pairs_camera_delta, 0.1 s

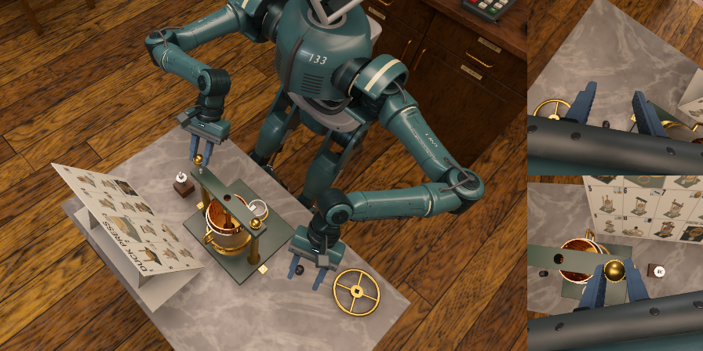R -165 -44 1029, -25 81 53, -89 -40 20, 26. L 92 237 918, -25 83 50, -91 -38 18, 50. Base. Camera 1178, 4 -51 -86

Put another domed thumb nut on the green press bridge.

R: position x=+1 y=+11 z=+5 rotation rx=-0.2 ry=-0.1 rz=+0.0 grip=-5 | L: position x=+0 y=-1 z=+0 | base forward=+0 left=+0 turn_left=+0.0
